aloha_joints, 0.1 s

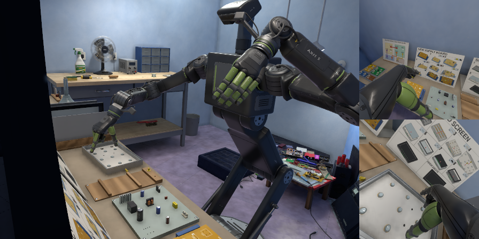R joints 46 47 -54 96 42 -61 33, 556 -235 50, 1 0 -100, 99 17 1, 70, tips 15 -12 123, 16 104 124, 6 43 76, -10 40 65, -22 39 59. L joints 65 77 -25 126 72 -93 91, 438 329 388, 35 -42 -84, -76 -65 1, 96, tips 15 12 123, 21 -106 124, 4 -106 125, -13 -107 122, -28 -104 102. Torso joints 410. Base. Camera 919 828 513, -55 -78 -29, -82 56 5
[1.129, 1.338, -0.442, 2.194, 1.265, -1.626, 1.590, 1.00, 0.015, 0.012, 0.123, 0.021, -0.106, 0.124, 0.004, -0.106, 0.125, -0.013, -0.107, 0.122, -0.028, -0.104, 0.102, 0.801, 0.812, -0.941, 1.671, 0.730, -1.069, 0.583, 0.73, 0.015, -0.012, 0.123, 0.016, 0.104, 0.124, 0.006, 0.043, 0.076, -0.010, 0.040, 0.065, -0.022, 0.039, 0.059, 0.410, 0.000, 0.000, 0.000]

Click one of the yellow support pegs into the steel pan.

[1.129, 1.338, -0.442, 2.193, 1.265, -1.626, 1.590, 1.00, 0.015, 0.012, 0.123, 0.021, -0.106, 0.124, 0.004, -0.106, 0.125, -0.013, -0.107, 0.122, -0.028, -0.104, 0.102, 0.805, 0.810, -0.942, 1.675, 0.732, -1.075, 0.581, 0.71, 0.015, -0.006, 0.123, 0.015, 0.101, 0.124, 0.006, 0.044, 0.074, -0.010, 0.040, 0.066, -0.021, 0.039, 0.059, 0.410, 0.000, 0.000, 0.000]
